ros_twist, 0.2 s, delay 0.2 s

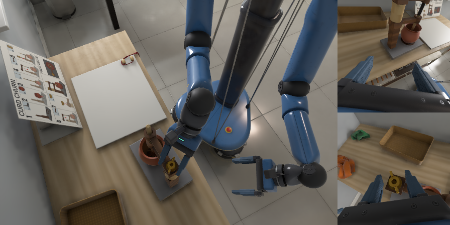R 683 103 318, 69 7 -72, 10 -99 0, 53. L 558 288 212, 42 -71 -57, -86 -50 -1, 94. Base. Camera 822 215 1054, -34 -28 -90, -61 80 -2

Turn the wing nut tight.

right_twist: {linear: {x: 0.070, y: -0.024, z: 0.006}, angular: {x: 0.00, y: -0.06, z: 0.04}}
right_gripper: {position: 0.058}
left_twist: {linear: {x: 0.000, y: 0.000, z: 0.000}, angular: {x: 0.00, y: 0.00, z: 0.00}}
left_gripper: {position: 0.094}
cmd_vel: {linear: {x: 0.000, y: 0.000}, angular: {z: 0.00}}
